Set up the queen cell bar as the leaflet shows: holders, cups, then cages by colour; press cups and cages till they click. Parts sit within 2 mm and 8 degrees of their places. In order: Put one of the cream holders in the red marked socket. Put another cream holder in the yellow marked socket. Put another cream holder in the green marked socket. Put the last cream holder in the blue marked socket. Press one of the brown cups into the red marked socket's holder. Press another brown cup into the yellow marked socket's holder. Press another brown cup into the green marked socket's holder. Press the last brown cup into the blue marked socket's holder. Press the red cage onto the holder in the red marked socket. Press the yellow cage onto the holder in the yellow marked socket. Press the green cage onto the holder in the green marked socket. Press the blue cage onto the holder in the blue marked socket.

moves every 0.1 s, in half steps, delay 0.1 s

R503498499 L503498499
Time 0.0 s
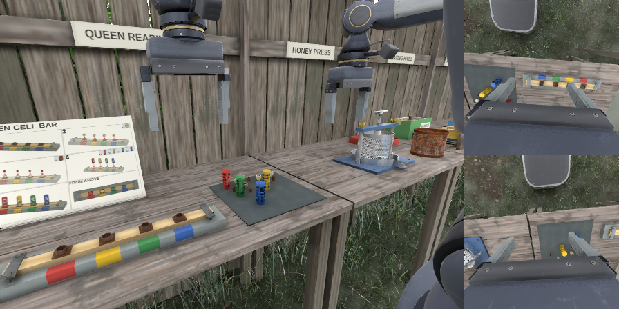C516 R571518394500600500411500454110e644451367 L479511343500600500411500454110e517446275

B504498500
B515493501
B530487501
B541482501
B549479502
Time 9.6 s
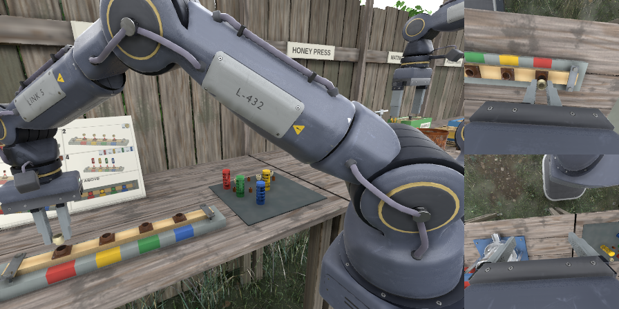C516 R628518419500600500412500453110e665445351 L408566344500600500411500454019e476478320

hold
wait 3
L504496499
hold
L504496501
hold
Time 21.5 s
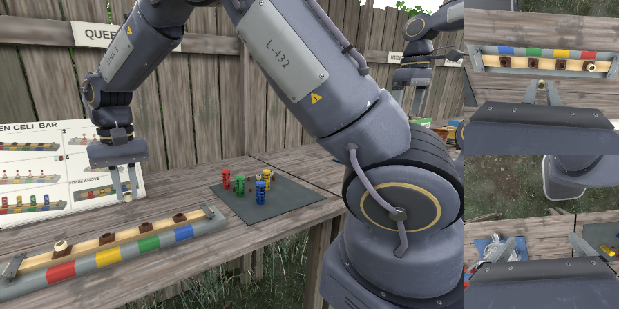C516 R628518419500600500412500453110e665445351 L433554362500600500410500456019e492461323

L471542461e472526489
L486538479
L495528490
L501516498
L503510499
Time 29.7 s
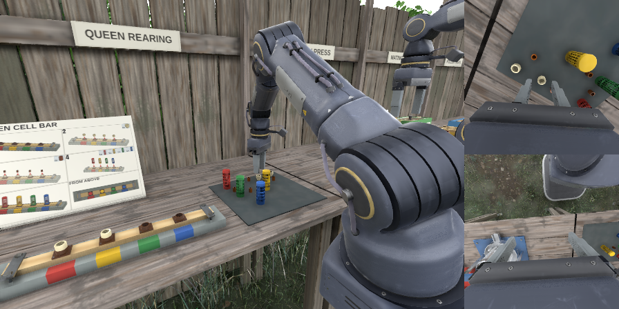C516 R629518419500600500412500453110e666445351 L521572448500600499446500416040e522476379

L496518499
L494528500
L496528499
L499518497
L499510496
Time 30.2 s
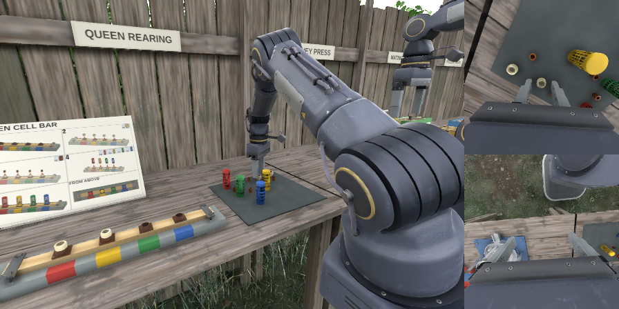C516 R629518419500600500412500453110e666445351 L520578448500600499446500416040e522479381

L499504497
L501502498
hold
L501498498
L501498498502500501476
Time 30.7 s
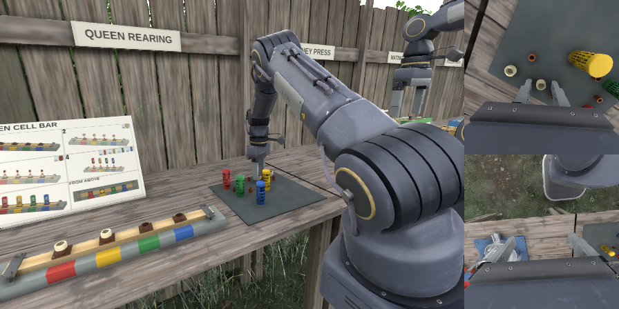C516 R629518419500600500412500453110e666445351 L520579448500600499446500416040e522479381

hold
hold
hold
hold
hold
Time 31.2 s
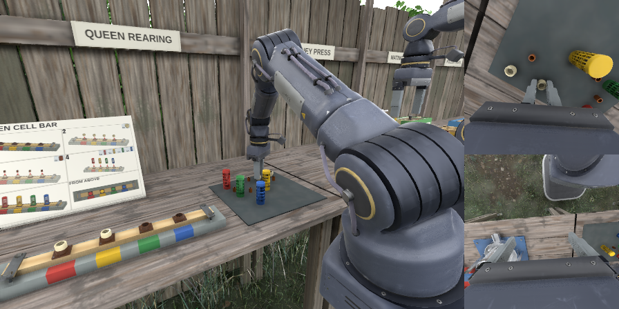C516 R629518419500600500412500453110e666445351 L521579448500600500446500416019e522479381

L499490497
L499474497
L497450495
L491424489500502500500
L477416474498506499500
L457428450498508499500
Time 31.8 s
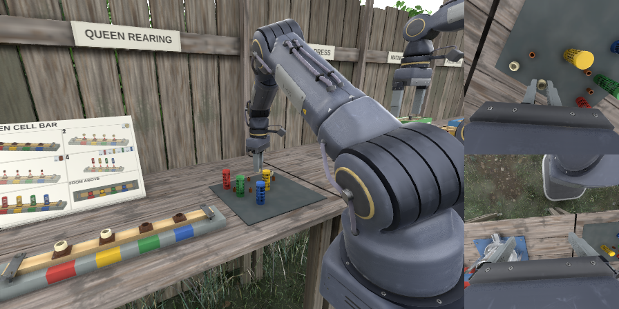C516 R629518419500600500412500453110e666445351 L519569447500600500446500416019e522474377

L441452430500508500500
L428472418500510500500
L428490418500514500500
L428496418500516500500
L429494416500516500500
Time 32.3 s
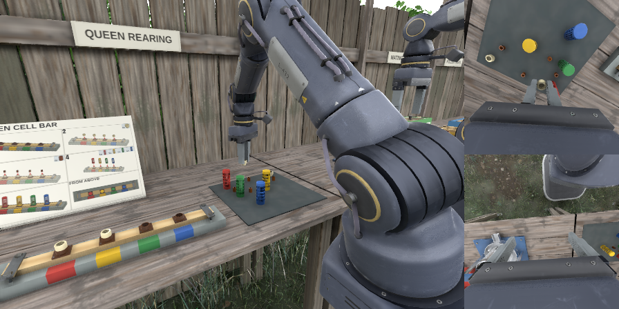C516 R629518419500600500412500453110e665445351 L504557429500600500438500422019e513462361

L429494416498516499500
L428494418498518499500
L426496417500518500500
L427496415500518500500
L429494416500518500500
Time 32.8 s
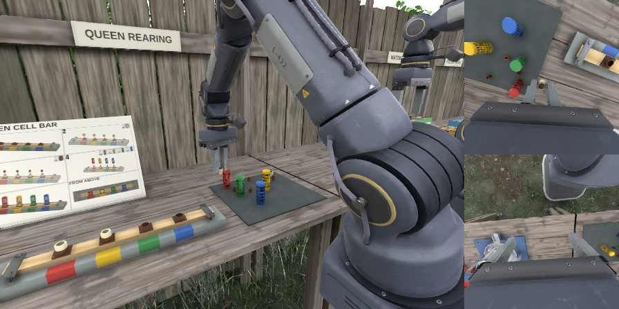C516 R629518419500600500412500453110e666445351 L484556407500600500426500433019e505457343

L427494415499518502500
L428494418499516502500
L429496416500514500500
L429494416500514500500
L427496415500514500500
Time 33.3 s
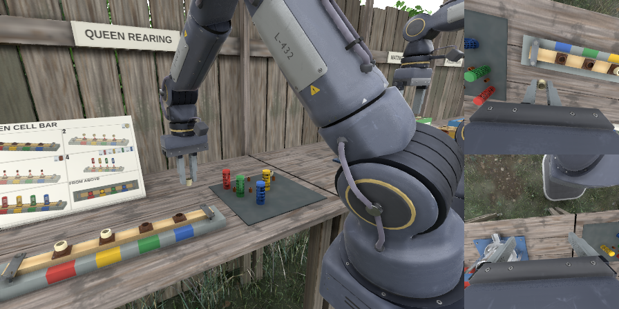C516 R629518419500600500412500453110e665445351 L464555385500600500416500445019e501455329

L430504418498510499500
L436516426499508502500
L450532441499506502500
L467540460
L484536478e478518497
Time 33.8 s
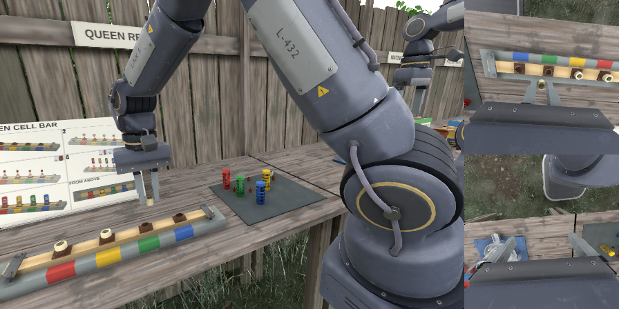C516 R628518419500600500412500453110e665445351 L446559364500600500411500454019e496457323

L494526492
L501518498
L503510499
L503504499
hold
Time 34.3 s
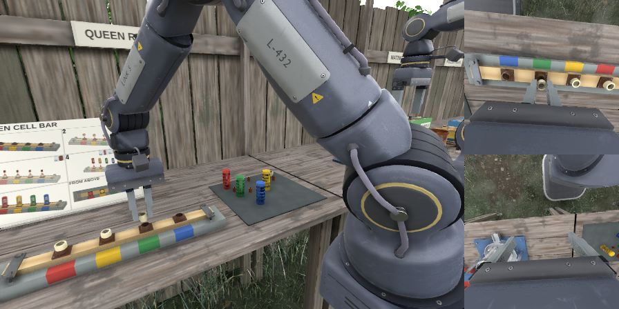C516 R628518419500600500412500453110e665445351 L443566361500600500411500454019e492460323

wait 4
L502498501
hold
hold
L503498499
hold
L503500497
L506506496
L508508496
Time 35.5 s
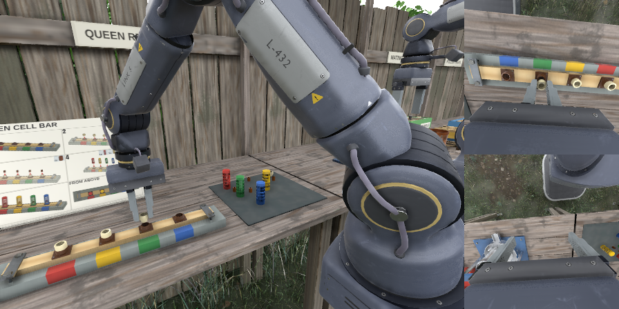C516 R628518419500600500412500453110e665445351 L443566362500600500411500454019e492460323

L505510497
L503508499
L503508499
L503508499
L503510499
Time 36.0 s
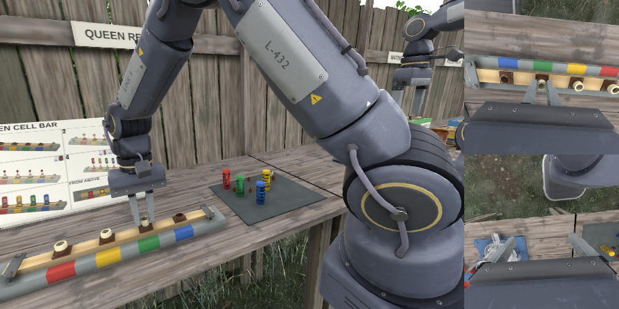C516 R628518419500600500412500453110e665445351 L444569361500600500411500454019e492461323

L503506499
hold
hold
L501498498
hold
hold
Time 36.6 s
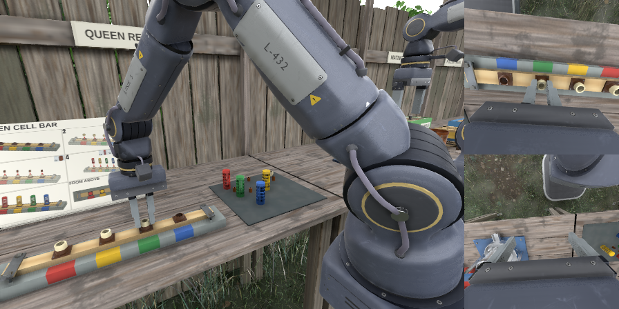C516 R629518419500600500412500453110e665445351 L444570361500600500411500454019e491461324

hold
L503498499500500500510
L503498499500500500509
hold
hold
L503494499500500500511
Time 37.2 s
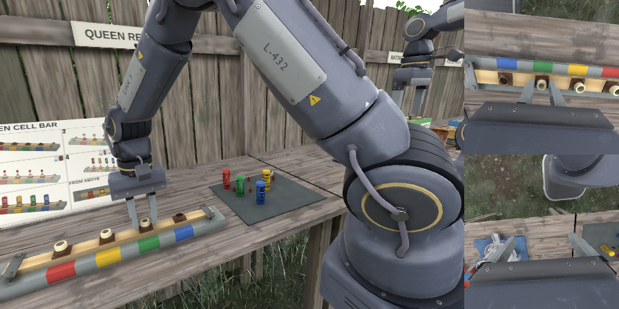C516 R628518419500600500412500453110e665445351 L444570361500600500411500454029e491461324

L502480501
L508462507
L526446523
L545442542
L562458562
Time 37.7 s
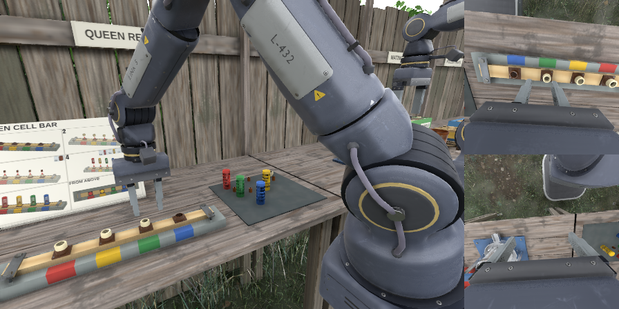C516 R628518419500600500412500453110e665445351 L447561365500600500411500454040e494458323

L572478576
L577494580
L579500580
L577500580
L576500577
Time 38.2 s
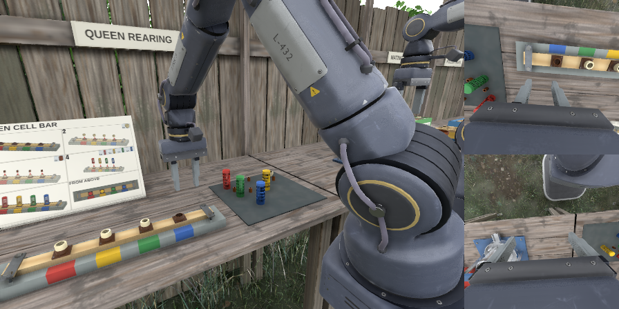C516 R629518419500600500412500453110e665445351 L467558386500600499411500454040e500455329

L579500580
L579500580
L577500580
L576500577
L578500578
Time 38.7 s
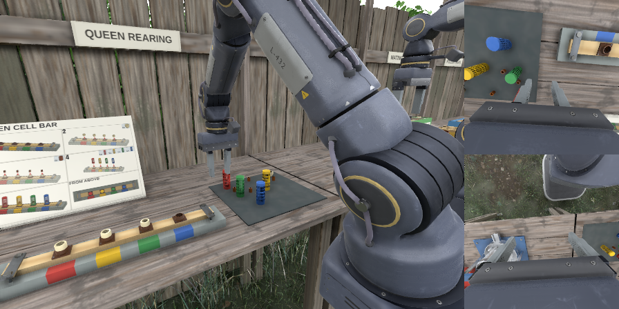C516 R629518419500600500412500453110e666445351 L488558408500600499411500454040e504457342

L575500579
L578502582
L577502580
L579500580
L578500578
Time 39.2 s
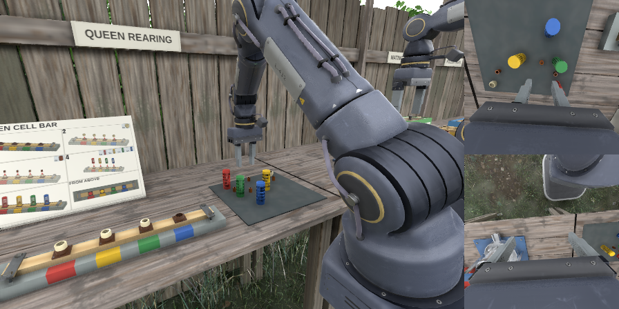C516 R629518419500600500412500453110e666445351 L509559430500600499411500454040e511462360

L576500577
L574504577
L574514577
L567528570
L550544552
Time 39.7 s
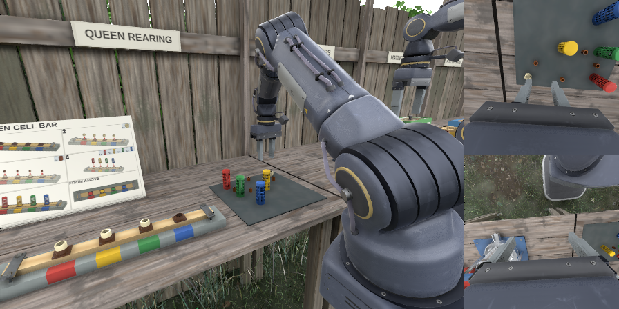C516 R629518419500600500412500453110e666445351 L529561452500600499411500454040e523473377

L531550529
L511540510
L501526503e493518508
L496514499
L499506497
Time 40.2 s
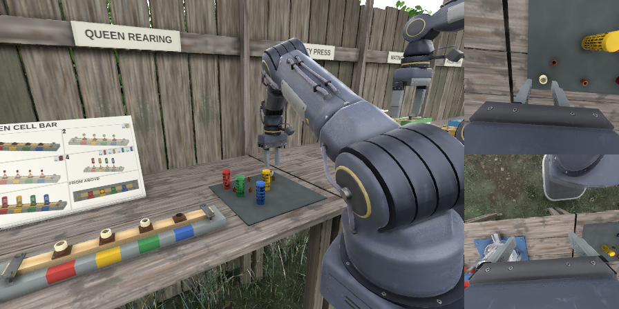C516 R629518419500600500412500453110e666445351 L535571458500600499411500454040e528483386

hold
hold
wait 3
L497498497
L497500495
hold
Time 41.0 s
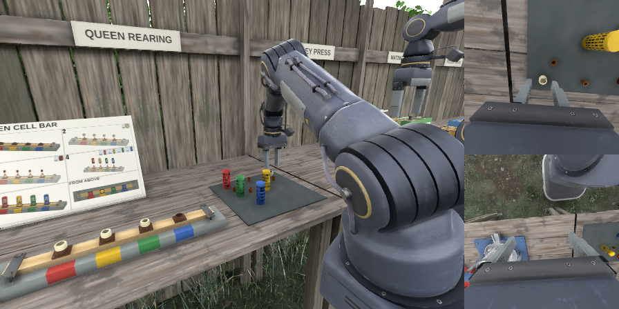C516 R629518419500600500412500453110e666445351 L535572458500600499411500454040e527483386

L499498497
hold
hold
L499508497
L496522499
L494528498
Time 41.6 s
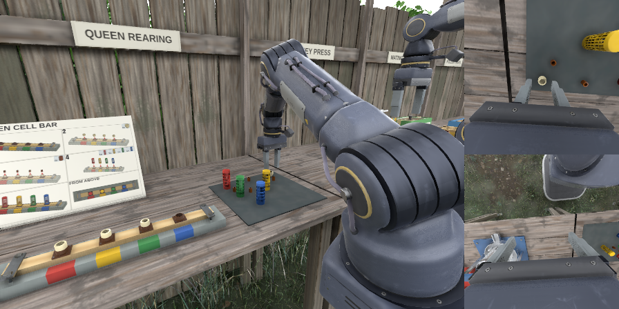C516 R629518419500600500412500453110e666445351 L535573457500600499411500454040e527484386

L497524497
L499516497
L501508498
hold
hold
